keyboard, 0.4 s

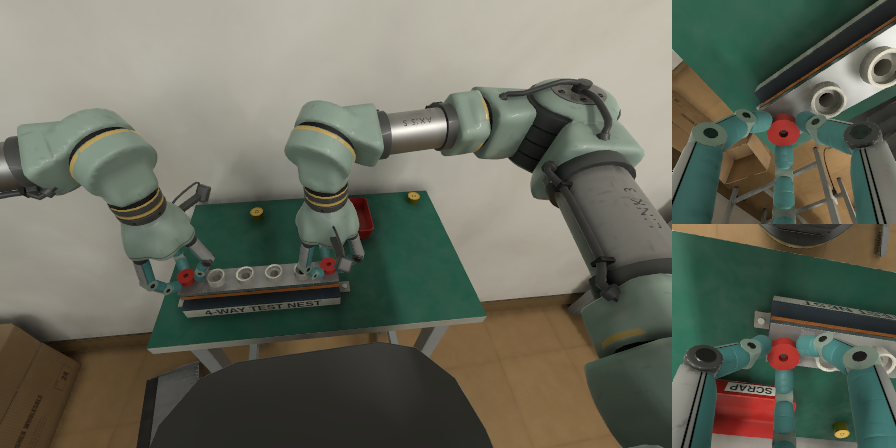R -13 418 305, 0 100 0, -97 0 26, 26, tips 0 -21 147, 18 11 146, -18 11 147. L -255 417 281, 0 100 0, 100 0 2, 26, tips 0 21 147, 18 -10 147, -18 -11 147. Base. Camera 502, 0 72 69, 100 0 0

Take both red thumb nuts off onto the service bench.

R> q38 x18 thumb 0 9 -4 index -11 -7 -6 middle 12 -7 -6 L> r1 q38 x18 thumb 0 -13 -6 index -14 8 -9 middle 14 9 -9
